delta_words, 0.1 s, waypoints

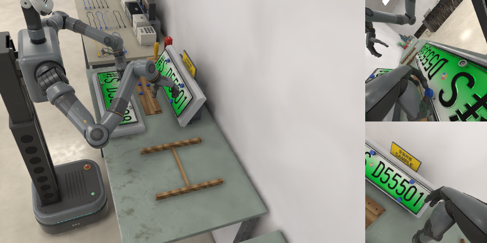R -7 943 1180, -3 100 9, 92 -1 38, 80, tips 17 -2 124, 28 95 125, 6 95 125, -17 95 121. L -265 1127 1523, 17 98 -5, -27 10 96, 8, tips 17 -29 107, 25 -62 109, 6 -45 65, -13 -42 58. Base. Camera 1209, 6 69 72, 100 -9 0

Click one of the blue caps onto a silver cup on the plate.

R right 0 tipaway 0 open 1t500500500i500500500m500500500r500500500 L right 1 down 9 tipaway 0 close 8t500497498i500504498m500500500r500500500 B500500500
